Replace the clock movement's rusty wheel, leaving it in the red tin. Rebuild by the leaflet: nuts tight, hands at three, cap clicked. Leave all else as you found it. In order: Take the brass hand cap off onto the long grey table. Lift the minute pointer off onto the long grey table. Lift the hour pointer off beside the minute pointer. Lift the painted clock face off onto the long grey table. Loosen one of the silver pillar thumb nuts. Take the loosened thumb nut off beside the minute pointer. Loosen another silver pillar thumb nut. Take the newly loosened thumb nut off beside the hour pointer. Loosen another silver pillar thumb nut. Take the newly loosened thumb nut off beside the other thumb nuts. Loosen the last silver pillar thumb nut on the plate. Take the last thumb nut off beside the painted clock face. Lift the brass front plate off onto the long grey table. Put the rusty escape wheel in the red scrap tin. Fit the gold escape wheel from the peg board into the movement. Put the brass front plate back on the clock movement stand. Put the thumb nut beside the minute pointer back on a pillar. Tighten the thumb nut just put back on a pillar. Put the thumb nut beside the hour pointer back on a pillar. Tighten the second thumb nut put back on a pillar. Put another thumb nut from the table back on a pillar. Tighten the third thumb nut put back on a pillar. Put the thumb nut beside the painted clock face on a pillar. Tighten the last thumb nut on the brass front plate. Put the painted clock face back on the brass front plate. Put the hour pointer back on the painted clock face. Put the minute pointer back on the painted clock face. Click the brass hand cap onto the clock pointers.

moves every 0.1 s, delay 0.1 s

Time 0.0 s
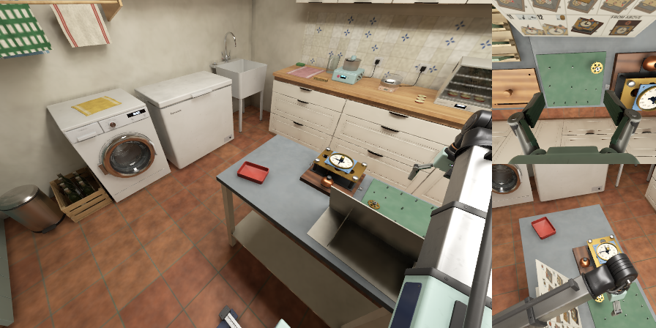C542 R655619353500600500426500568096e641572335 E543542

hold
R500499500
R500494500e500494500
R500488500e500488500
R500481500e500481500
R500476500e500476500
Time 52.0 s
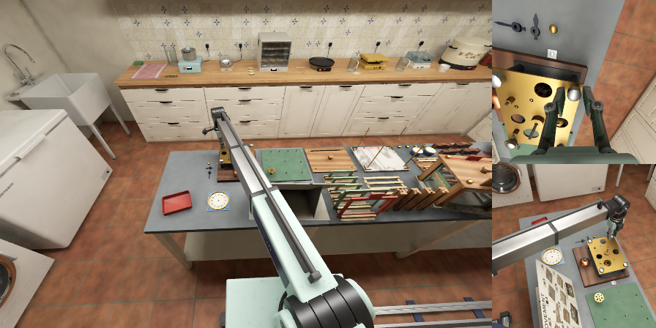C548 R464695476500600500486500599031e473637453 E498548

R500500500500519500500
hold
hold
hold
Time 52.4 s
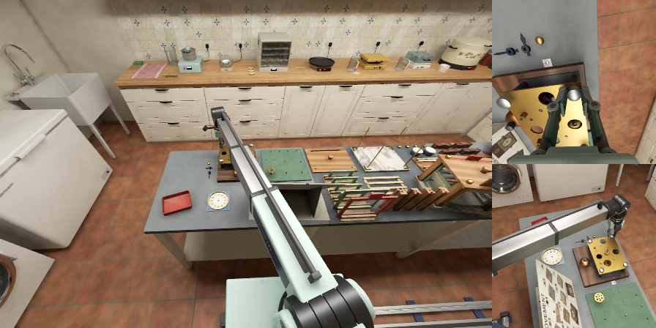C548 R464695476500600500508500600023e473637453 E498548

hold
R500500499500475500500
R500500499500451500500
R500500499500433500500
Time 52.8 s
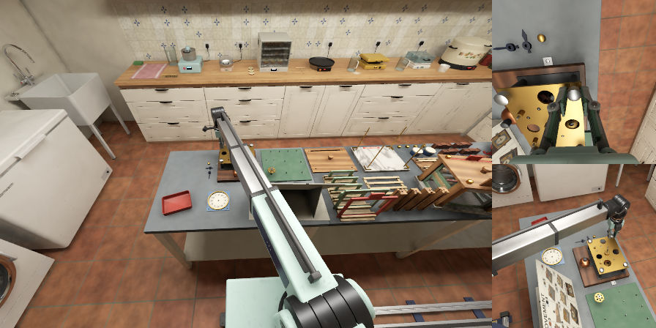C548 R464695476500600500492500600023e473637453 E498548

R500500500500429500500
R500500500500427500500
R500500500500427500500
R500500500500427500500
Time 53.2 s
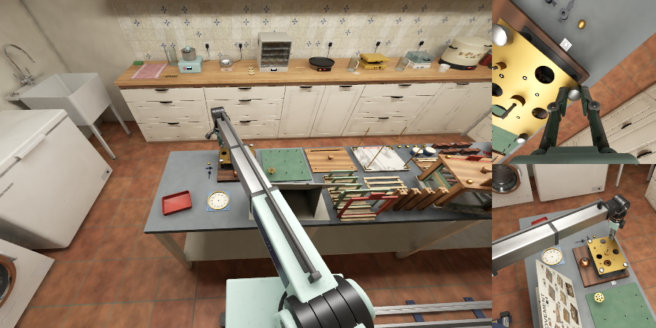C548 R464695476500600500413500549023e473636453 E498548

R500500500500428500500
R500500500500428500500
R500500500500427500500
R500500500500427500500
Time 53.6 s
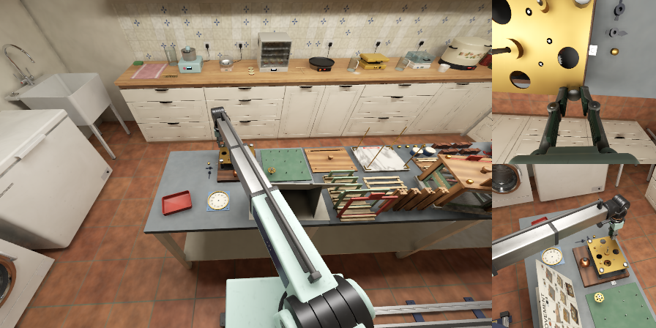C548 R464695476500600500407500463023e473636452 E498548

R500500500500427500500
R500500500500427500500
R500500500500427500500
R500500500500428500500
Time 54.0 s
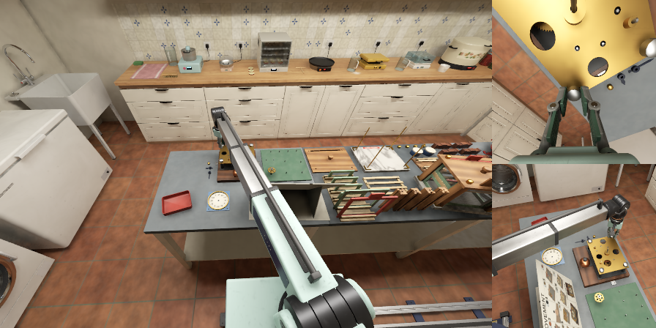C548 R464695476500600500460500408023e473636452 E498548

R500500500500428500500
R500500499500427500500
R500500499500427500500
R500500499500427500500
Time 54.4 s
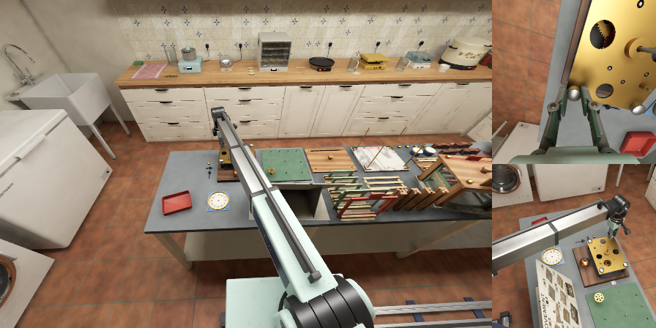C548 R464695476500600500547500412023e473636453 E498548

R500500500500429500500
R500499500500437500500
R500498500500447500500
R500496500500459500500
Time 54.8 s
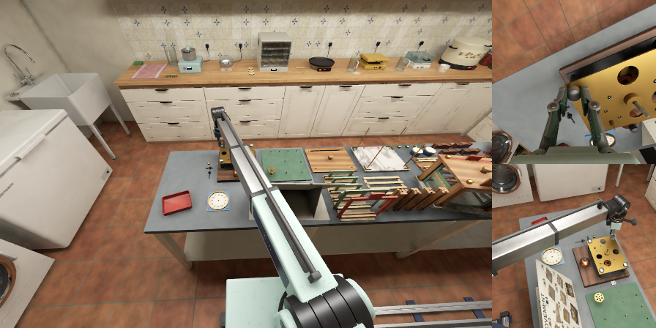C548 R464695476500600500598500482023e473636453 E498548

R500496500500469500500
R500497500500481500500
hold
hold
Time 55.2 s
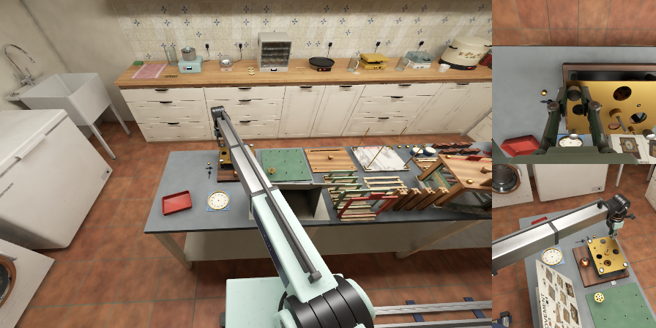C548 R464694476500600500599500511023e473635453 E498548

hold
hold
R500492500500505500500
R499485498500512500500
R496481489500530500500
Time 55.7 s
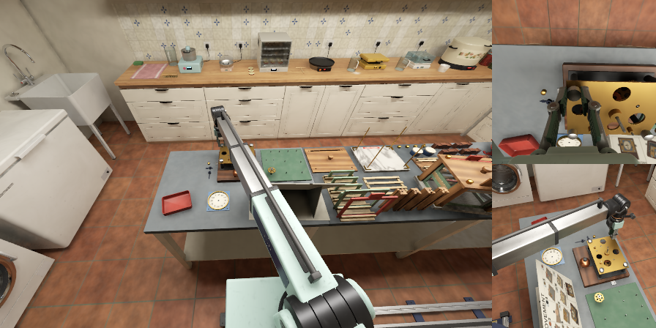C548 R464692476500600500600500508023e473633452 E498548

R493482478500547500500
R488486462500558500500
R484490449500560500500
R481494440500559500500
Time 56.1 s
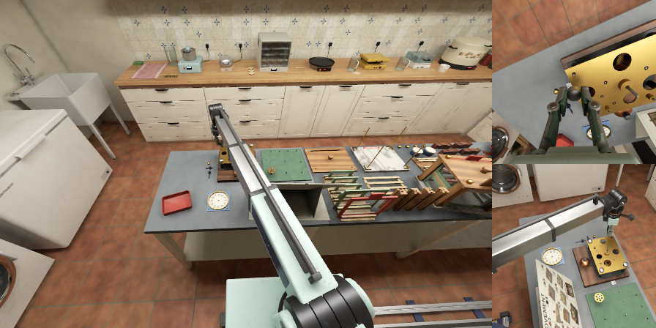C548 R461686467500600500588500453023e470629441 E498548

R480497438500558500500
R480500438499561500500
R481502440499564500500
R482506444499565500500
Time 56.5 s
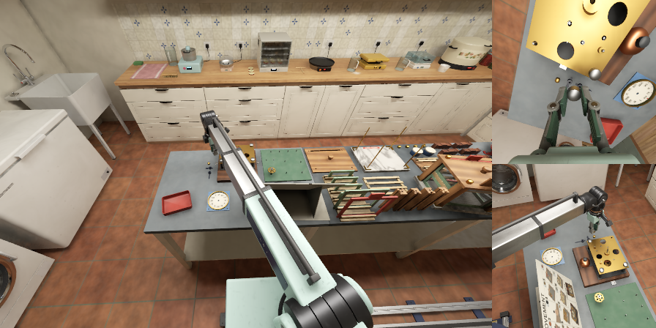C548 R454686445500600500534500406023e464628420 E498548

R484510449500566500500
R486518457500566500500
R488526464500566500500
R491534473500566500500
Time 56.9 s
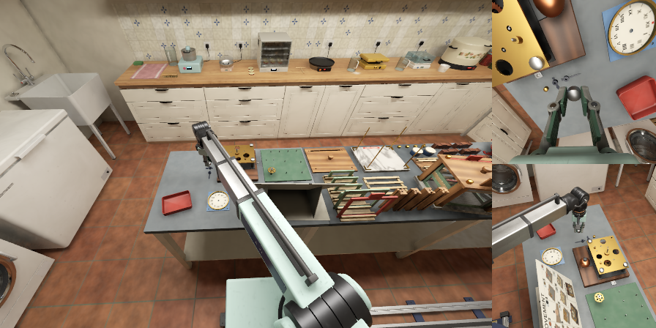C548 R448690427500600500455501411023e460633404 E498548

R494541480500566501500
R496545487500561501500
R498545493500554501500
R499538497500538500500
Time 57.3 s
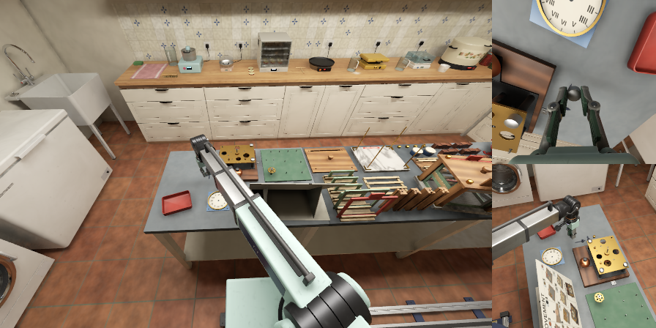C548 R446703421500600500408500460023e459643399 E498548

R500530499500523500500
R500523500
R500518500
R500512500
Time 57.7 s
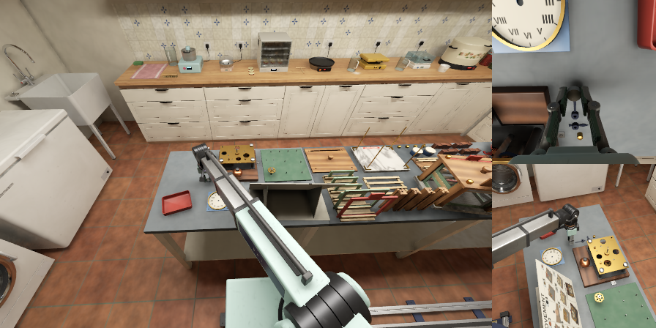C548 R446716420500600500400500495023e459655399 E498548

hold
hold
hold
R500501500500500500514
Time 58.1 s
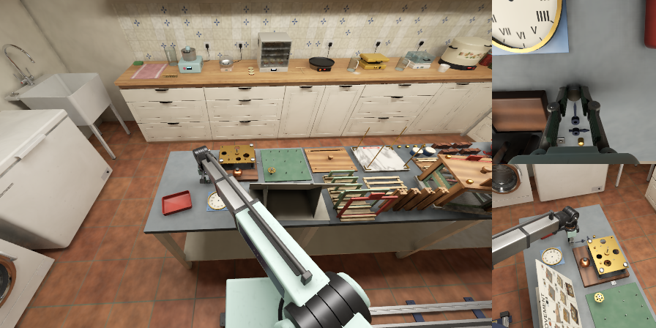C548 R446718420500600500400500495023e459656399 E498548

hold
hold
hold
hold
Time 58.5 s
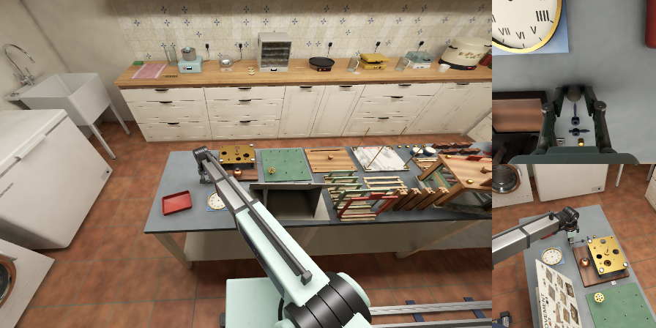C548 R446718420500600500400500495037e459656399 E498548

hold
R500488500500501500500
R500475500500504500500
R502458501500520500500
R505447502500539500500
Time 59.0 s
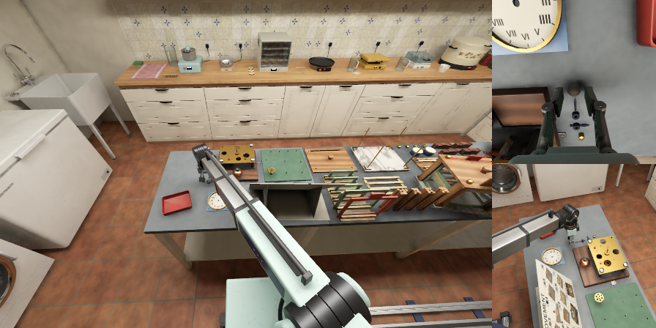C548 R446710420500600500400500503037e459650399 E498548

R514442506500556500500
R525446509500564500500
R539457515500568500500
R551469519500568500500
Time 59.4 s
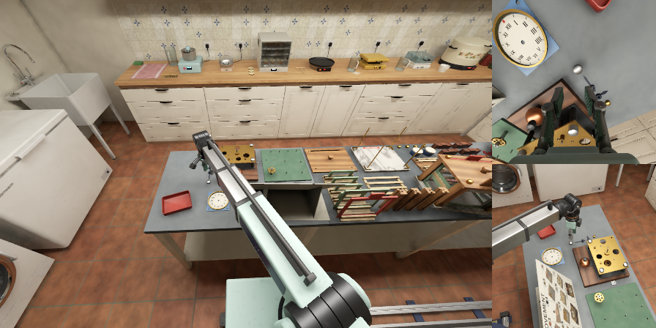C548 R452693422500600500421500561037e463636400 E498548

R560483523500566500500
R565492525500563500500
R567498526500560500500
R568500526500558500500
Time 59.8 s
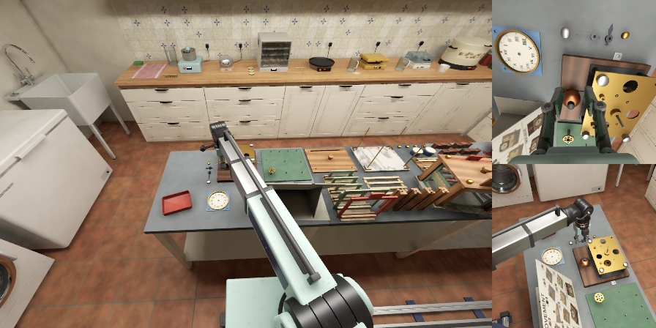C548 R476687432500600500498500600037e485629408 E498548

R568500526500554500500
R568501526500550500500
R564502524500547499500
R558504522500545499500
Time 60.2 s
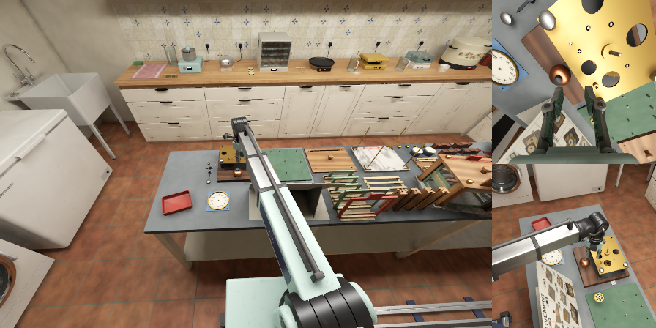C548 R500687441499600500559501581037e506629417 E498548

R544508516500545499500
R529512511500542500500
R515517506500529500500
R506521503
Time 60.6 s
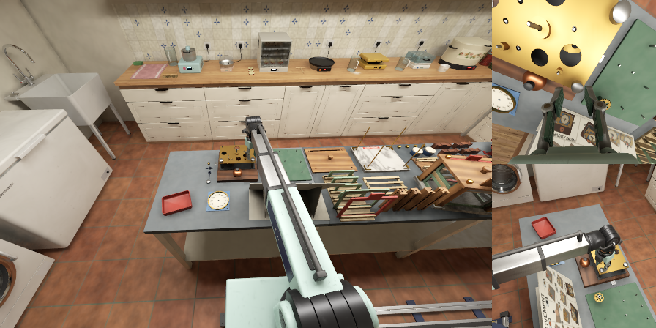C548 R513691445499600500590501543037e517632421 E498548

R501518501
R500511500501500499463
hold
R500501499
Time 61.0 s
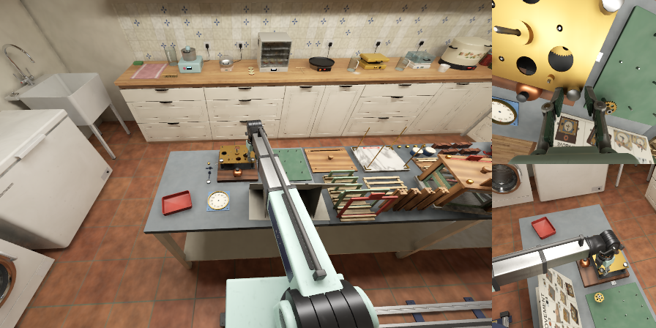C548 R513696446500600500592500540028e517637421 E498548

R499500500500500500500
R500501500
hold
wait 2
R500500500500476500500
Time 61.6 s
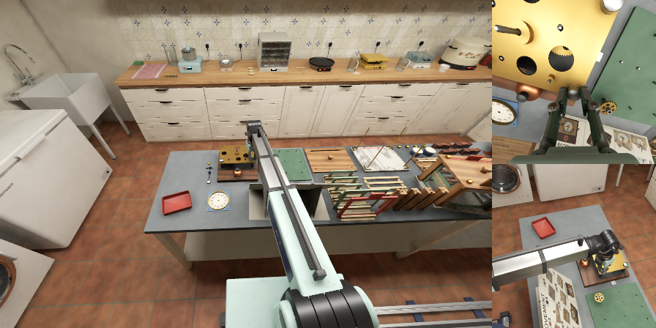C548 R513696446500600500592500540023e517637421 E498548

R500500500500451500500
R500500500500433500500
R500500500500428500500
R500500500500428500500
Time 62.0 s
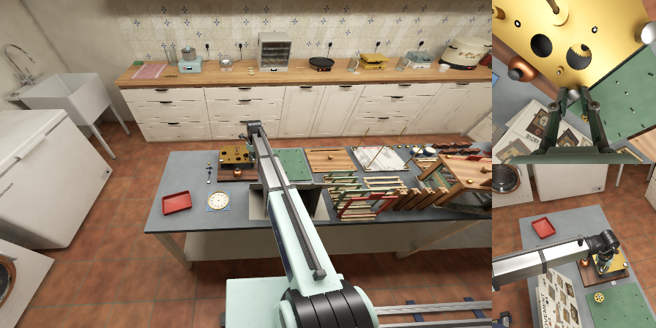C548 R513696446500600500545500589023e517637421 E498548

R500500500500428500500
R500500500500427500500
R500500500500427500500
R500500500500427500500
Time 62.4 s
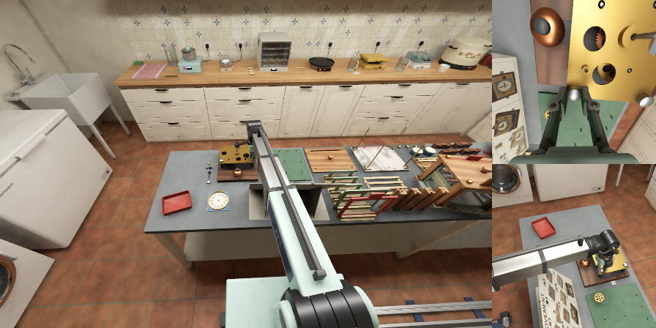C548 R513696446500600500459500591023e517637421 E498548

R500500500500427500500
R500500500500427500500
R500500500500428500500
R500500500500428500500
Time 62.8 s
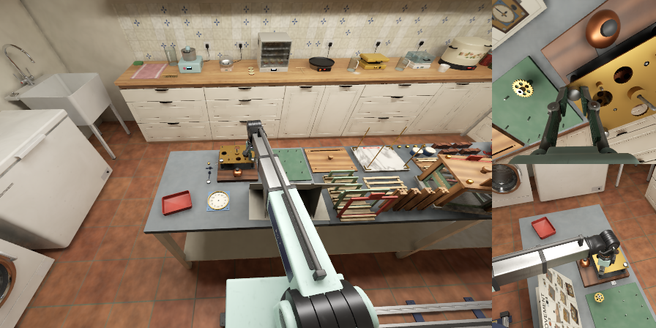C548 R513695446500600500407500536023e517637421 E498548

R500500500500428500500
R500500500500427500500
R500500500500427500500
R500500500500427500500
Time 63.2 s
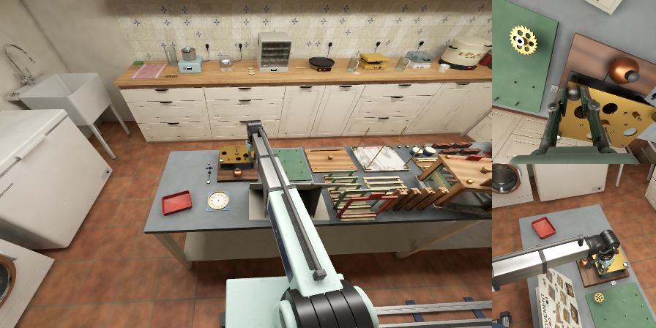C548 R513695446500600500420500440023e517636421 E498548

R500500500500427500500
R500500500500427500500
R500500500500428500500
R500500500500428500500
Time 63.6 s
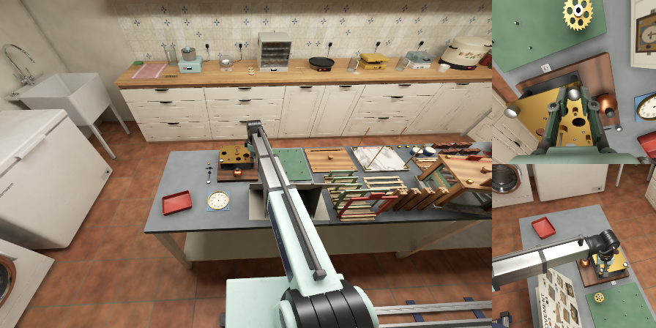C548 R513695446500600500485500401023e517636421 E498548

R500500500500427500500
R500500500500427500500
R500500500500429500500
R500500500500437500500
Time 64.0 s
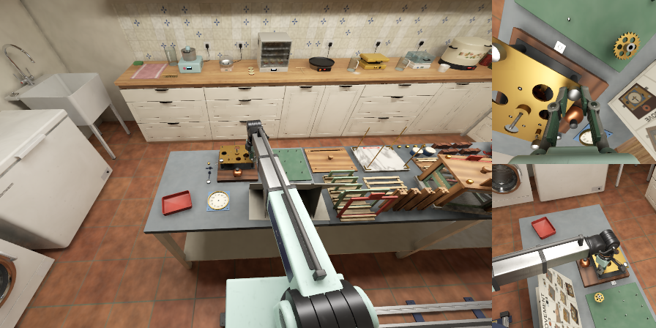C548 R513695446500600500575500434023e517636421 E498548

R500500500500447500500
R500500500500458500500
R500500500500468500510
R500500500500481500509
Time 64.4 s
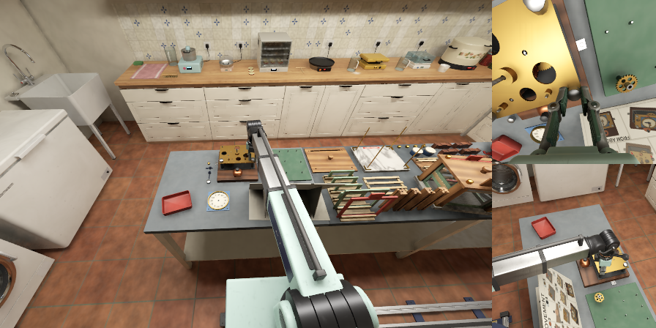C548 R513695446500600500598500480023e517636421 E498548

hold
hold
R500500500500504500500
R500500500500525500500
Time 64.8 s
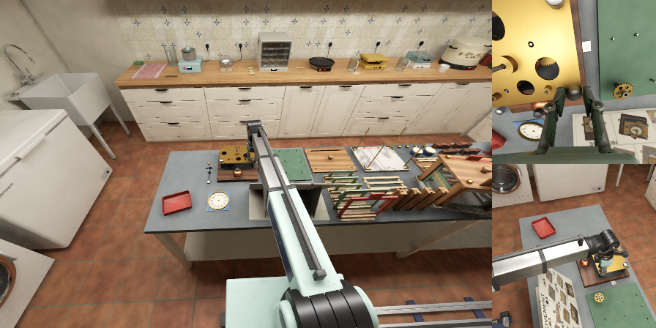C548 R513695446500600500600500491032e517636421 E498548

R500500500500548500500
R500500500500565500500
R500500500500571500500
R500500500500572500500
